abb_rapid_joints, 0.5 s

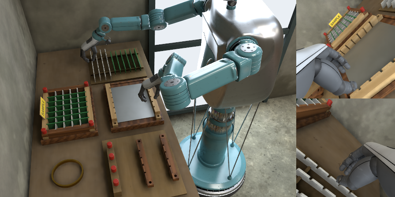R joints 63 20 -31 43 39 -55 -4, 696 -302 71, 0 0 -100, 99 13 0, 12, tips 15 33 124, 21 60 125, 4 60 125. L joints 89 26 -109 129 36 -94 115, 399 81 111, 2 2 -100, -99 -10 -2, 33, tips 15 -23 124, 21 -71 125, 4 -71 125. Torso joints 319. Base. Camera 507 1091 1065, -7 -72 -69, -100 10 0
T_ROB_R: MoveAbsJ [63.1,20.5,-30.8,42.6,39.1,-55.1,-4.2], vmax, fine, tool0;
T_ROB_R: g_MoveTo 11.8;
T_ROB_R: Set_thumb [14.8,33.3,124.1];
T_ROB_R: Set_index [21.4,59.9,125.1];
T_ROB_R: Set_middle [4.2,60.3,125.3];
T_ROB_L: MoveAbsJ [89.4,26.0,-108.7,129.4,35.9,-94.2,114.7], vmax, fine, tool0;
T_ROB_L: g_MoveTo 33.4;
T_ROB_L: Set_thumb [14.8,-22.6,124.2];
T_ROB_L: Set_index [21.2,-70.8,125.1];
T_ROB_L: Set_middle [3.6,-71.3,124.8];
Set_torso [318.9];
Set_base [0.0,0.0,0.0];

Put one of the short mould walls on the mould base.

T_ROB_R: MoveAbsJ [63.0,20.6,-30.8,42.8,39.0,-55.3,-4.1], vmax, fine, tool0;
T_ROB_R: g_MoveTo 12.2;
T_ROB_R: Set_thumb [14.7,32.4,124.4];
T_ROB_R: Set_index [21.5,60.1,125.2];
T_ROB_R: Set_middle [4.2,60.5,125.4];
T_ROB_L: MoveAbsJ [94.4,52.1,-114.3,134.3,31.5,-78.5,102.1], vmax, fine, tool0;
T_ROB_L: g_MoveTo 33.5;
T_ROB_L: Set_thumb [15.0,-22.1,124.3];
T_ROB_L: Set_index [21.2,-70.2,125.1];
T_ROB_L: Set_middle [3.6,-71.4,124.8];
Set_base [-0.2,0.2,0.0];
